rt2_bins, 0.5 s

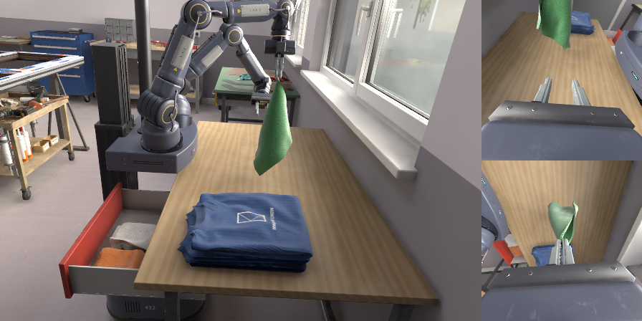R 489 -83 1212, 3 -17 -98, 100 -2 3, 3. L 471 180 981, -2 -86 -50, -100 2 0, 40. Base. Camera 320 -1348 1421, 4 91 -41, 100 -1 7

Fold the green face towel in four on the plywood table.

0 128 128 128 128 128 128 255 128 128 128 128 128 128 162 128 128 128
